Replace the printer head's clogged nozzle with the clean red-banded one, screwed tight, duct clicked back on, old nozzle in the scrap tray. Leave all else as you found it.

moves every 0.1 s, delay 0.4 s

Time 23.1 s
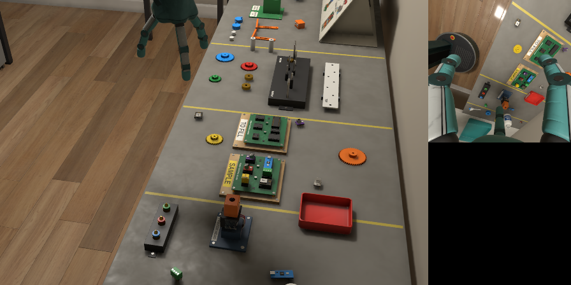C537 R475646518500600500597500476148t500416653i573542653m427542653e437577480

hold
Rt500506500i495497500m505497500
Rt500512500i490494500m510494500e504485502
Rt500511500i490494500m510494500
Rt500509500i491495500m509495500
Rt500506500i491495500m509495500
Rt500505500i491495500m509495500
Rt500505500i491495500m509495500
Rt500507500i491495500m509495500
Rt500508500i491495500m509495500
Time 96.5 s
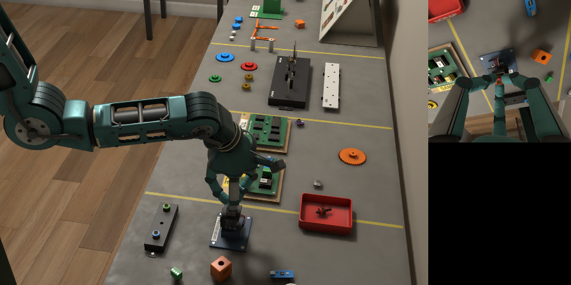C537 R504689447500600500413499450009t500486651i511506651m491505651e424626430

Rt501531479i468476469m530480473
Rt501524485i474482478m524484481
R500499500500499500500t500509496i490492494m509494495
R500500500500498500500t500499500i501500500m499500500
R500500500500497500500t500499500
R500500500500494500500t500498500i501501500m499501500
R501500500500486500500t500498499i501501499m499501499
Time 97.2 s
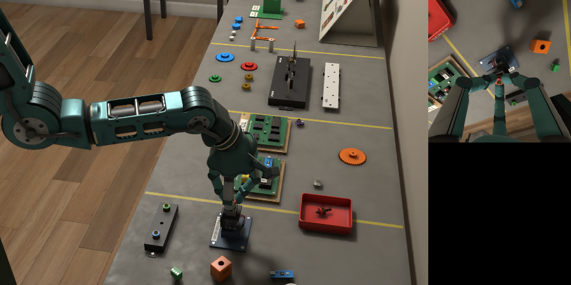C537 R504689447499600500406499466009t500486651i511506651m490506651e423626431

R501500500500476501500t500495500i505503500m494503500
R500501499499465501500t500495500i506504500m492505500
R500501499499455500500t500497501i505503501m493504501
R501500500500448500500t500499501m496502501
R501499500500444500500t500499501
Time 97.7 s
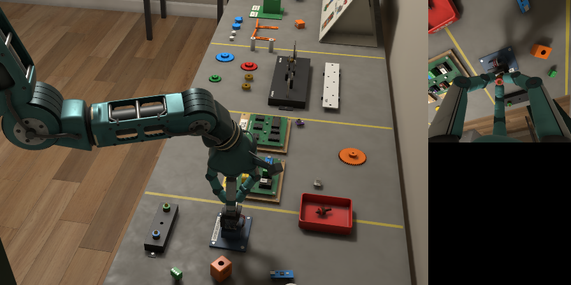C537 R504689447500600500413500451016t500482651i514508651m487507651e423626430

R501500500500443501500
R501500500500443501500
R501500500500443501500
R501500500500443500500
R500499500500443500500
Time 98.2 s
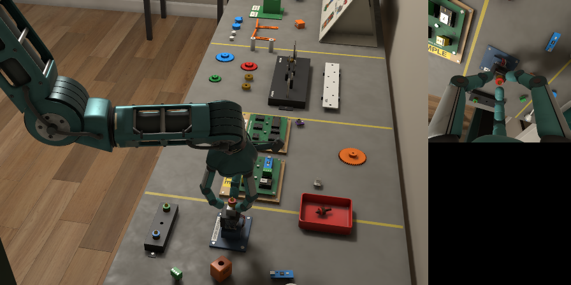C537 R504689447501600498484498401028t500478652i519511652m480511652e434623429

R500499500500443501500
R500499501500443501500
R500499501500443501500
R500500501499443500500
R500500501499443500500
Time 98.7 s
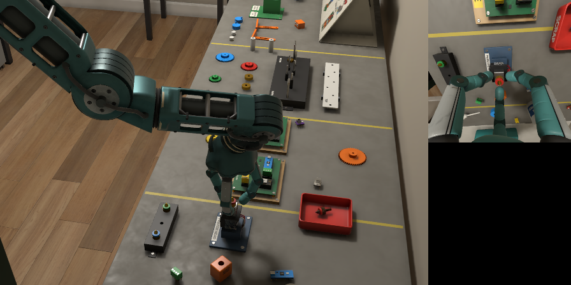C537 R504689447502600499578498438029t500477652i519511652m480511652e453612431

R499500500500443500500
R500499500500443500500
R499500500499443500500
R499500500499443500500
R499500500499443500500
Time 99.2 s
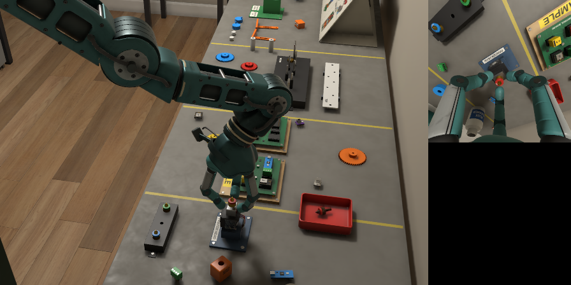C537 R505689447501600500592499538029t500477652i519511652m480511652e462602440

R499500500499443500500
R499500500499443500500
R499501500500443500500
R499501500500443500500
R499500499500444500500
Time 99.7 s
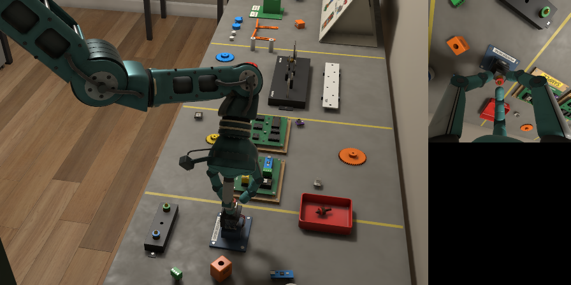C537 R505689447500600501511499599029t500477652i519511652m480511652e448614443

R500500499500444500500
R500500499500446500500
R500500499500453499500
R501500499500463499500
R501500499500478499500
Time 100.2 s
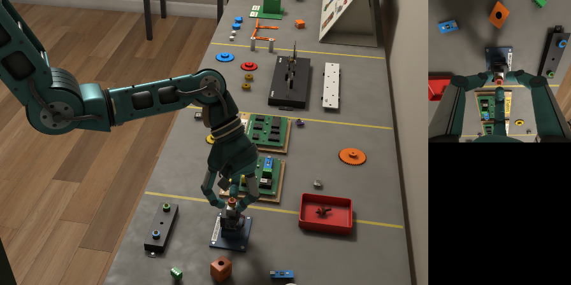C537 R504689447499600500419499559029t500477652i519511652m480511652e430623437

hold
hold
hold
hold
hold
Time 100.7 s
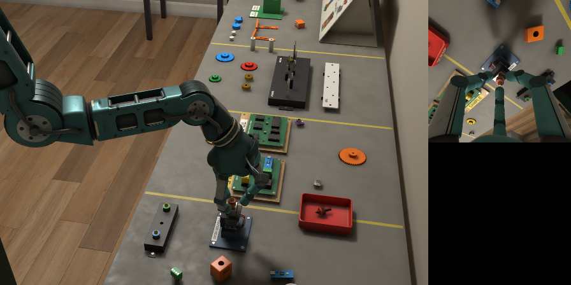C537 R505689447500600500400500497029t500477652i519511652m480511652e423626432

R499500500
R498500500
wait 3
R501500500t500505500i497498500m504498500
R502500500500501501500i492495500m509495500
Rt500505500i495497500m504498500
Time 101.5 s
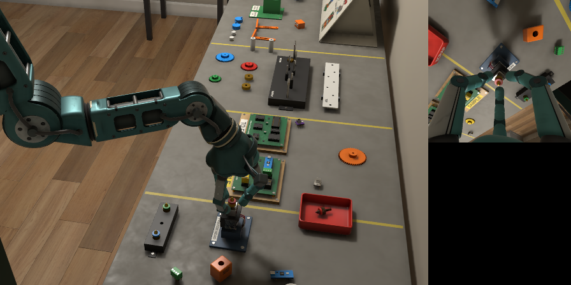C537 R504689447500600500400500497029t500477652i519511652m480511652e422626432

R500500500500501500500t500505500i496498500m505497500
Rt500505500i497498500m503498500
Rt500508496i489494494m512493494
Rt500517490i477487485m523487484
R500500500500501500500t500517489i477487484m524486483
R500499500500509500500t500516491i479488486m522487485
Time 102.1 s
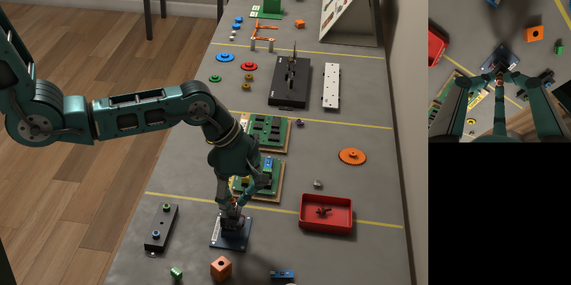C537 R504689447499600500400499499016t500483652i514508652m486508653e423626432

R500499500500520500500t500517490i477487484m524486483
R500499500500532500500t500518490i476486483m525486482
R500499500500541500500t500518489
R500499500500549500500t500520488i475485481m526485480
R500499501500556500500t500522486i473484478m529483477
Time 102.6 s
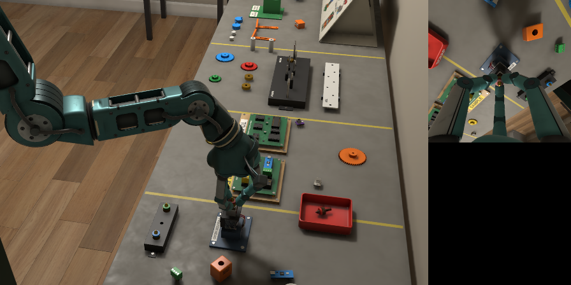C537 R504689447499600500400499504010t500487651i511506651m489507652e423626433

R500499501500558500500
R500499500500559500500
R500499500500558500500i472484478
R500499500500558500500
R500499500500558500500t500522486i472483477m530482476
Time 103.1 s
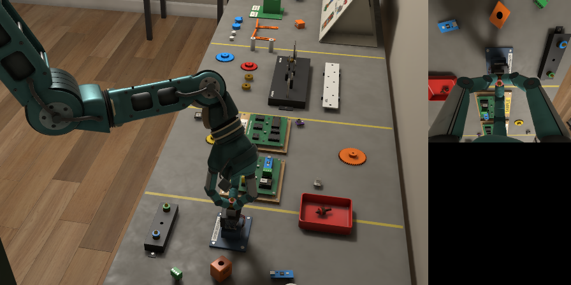C537 R504689447499600501433499574009t500487651i511506651m489506651e431623438

R500499500500558501500
R500499500500559501500
R500499500500558500500
R500499500500558500500
R500499500500559500500
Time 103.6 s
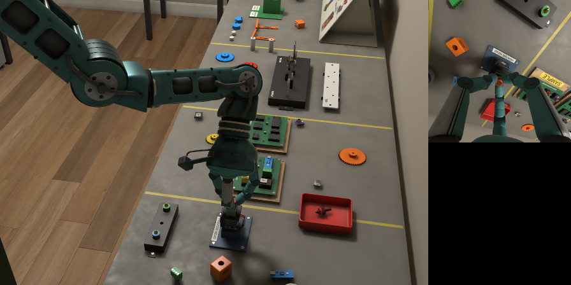C537 R504689447501600501534498594009t500487651i511506651m489506651e450612443

R500499499500558500500
R500499499501558500500
R500499500501558500500
R500499500500558500500
R500499500500558499500
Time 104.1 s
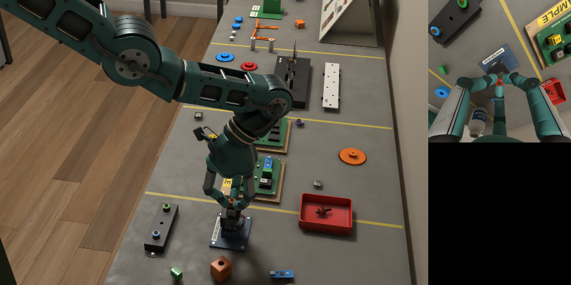C537 R504689447501600500599499514009t500487651i511506651m489506651e463602439

R500499500500558499500
R499499500501558499500
R499499500501558500500
R499499500500558500500
R499499500500558500500i472483477m529482476
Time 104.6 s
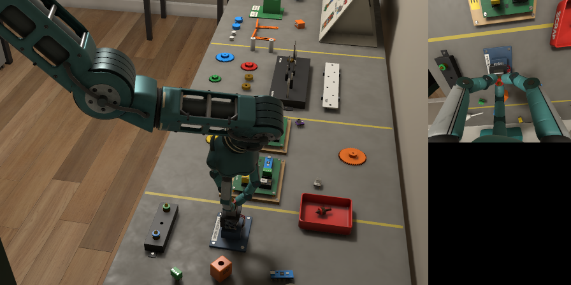C537 R504689447500600498559498419009t500487651i511506651m489506651e451613430

R499499500500556499500
R499499500500553499500
R499499500500546499500
R500499500499538499500
R500499500499524500500
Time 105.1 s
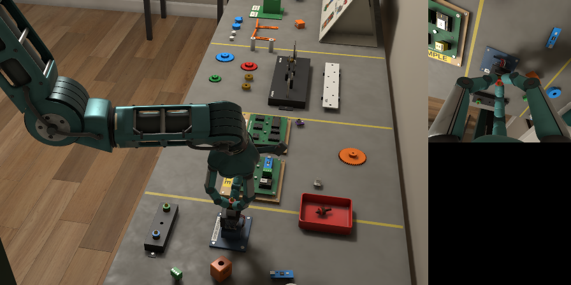C537 R504689447499600499456498410009t500487651i511506651m489506651e432623429

Rt500521487i473483478m528482477
Rt500515492i480487486m521486485
Ri480487486m521486485
Ri480487486m521486485
Rt500515492i480487486m521486485
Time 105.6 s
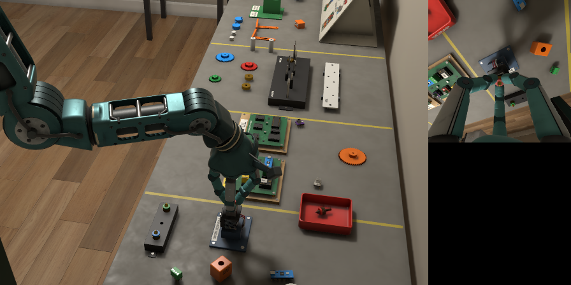C537 R504689447499600500406499465009t500487651i511506651m489506651e423626431

Ri480487486m520486485
R500498500i481487486m520486485
Rt500514492i481487486m520486485
Ri481487487m520486486
Ri481487487m520486486
Ri481487487m519486486
Rt500509496i488492493m512491493
R500498500500499500500t500501499i498499499m502498499
R500499500500498500500t500499500i501500500m499500500
R500499500500497500500t500499500i501501500
R500499500500492500500t500498500i501501499m499501499
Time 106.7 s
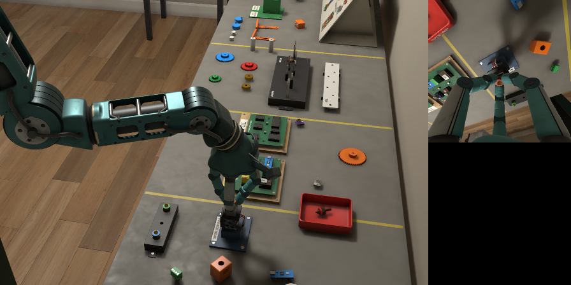C537 R504689447499600499406499466010t500486651i511506651m489506652e423626431

R500500500500483500500t500497500i501501499m498501499
R500501500500473500500t500495500i505503500m495503500
R500500500500462500500i506503500m495503500
R500500499500453501500t500497501i504503501
R500500499500447501500
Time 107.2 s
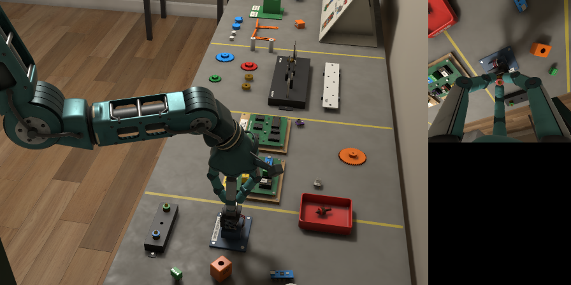C537 R504689447499600499410499457015t500484652i514508652m486508652e424626431

R501500500500444500500
R501500500500443500500t500499500
R501500500501443500500
R501499500501443501500
R500500500500443501500
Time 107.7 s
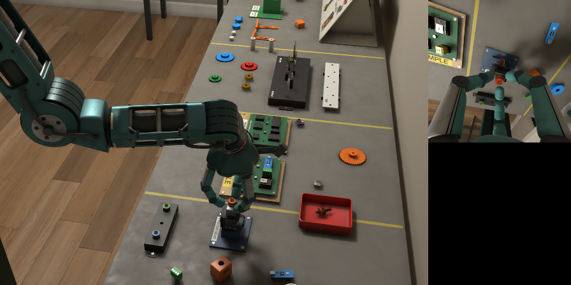C537 R504689447499600498469498405027t500479653i519511652m481511652e432623429

R500500500500442500500
R500499500500442500500
R500499501500443500500
R500499501499443500500
R500500501499443500500
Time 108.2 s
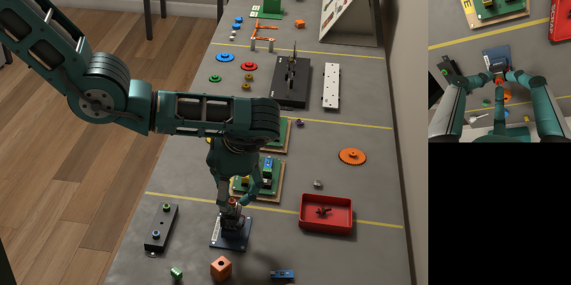C537 R504689447501600499568499427027t500478653i519511652m481511652e451613430

R500500501500443501500
R500500501500443501500
R499500500500443500500
R499500500500443499500
R499500500499443499500
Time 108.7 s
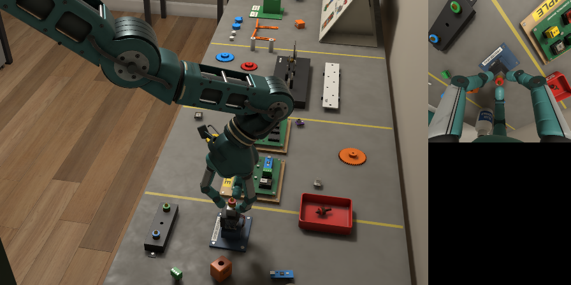C537 R505689447501600500597499524027t500478653i519511652m481511652e463602439

R499500500499443500500
R499500500499443500500
R499500500500443500500
R499500500500443500500
R499500499500443500500
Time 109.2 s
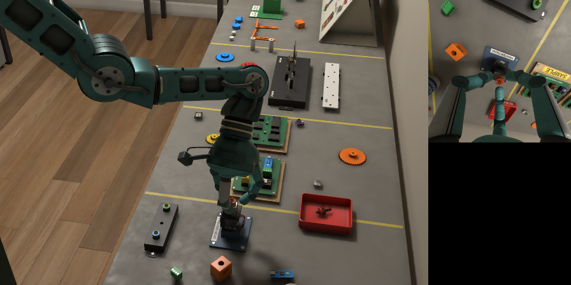C537 R505689447500600501526499597027t500478652i519511652m481511652e451611443

R499500499500443500500
R499500499500444500500
R500500499500448499500
R501500499500456499500
R501500500500467499500
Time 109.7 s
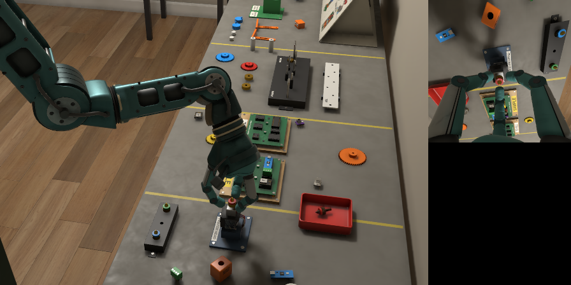C537 R504689447498600501428498570027t500478652i519511652m481511652e432622438

R501500500500483499500
R500501499500495500500
hold
hold
hold
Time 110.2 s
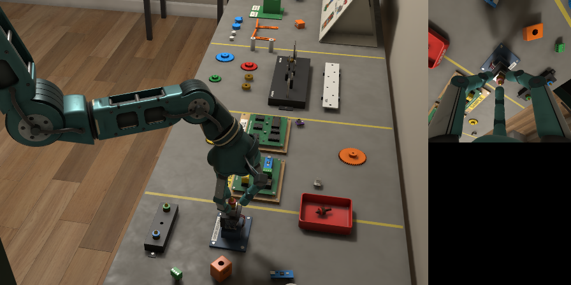C537 R505689447500600500400500498027t500478652i519511652m481511652e423626433

hold
hold
R499501500
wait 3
Rt500504500i497498500m502499501
R500499500501502500500t500505500i496498500m507496501
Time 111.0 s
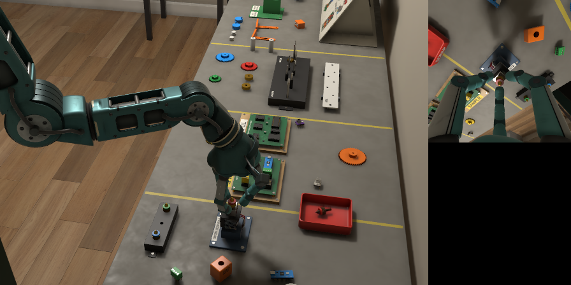C537 R504689447499600500400499497027t500478652i519511652m481511652e423626432

Rt500505500i496498500m504498500
Rt500505500i496497500m505497500
Rt500505500i496497500m504498500
Rt500504498i495497497m506496497
Rt500514492i482490489m519489488
R500500500500501500500t500523486i473484479m529483478
R500500500500509500500t500521488i475486482m526485480
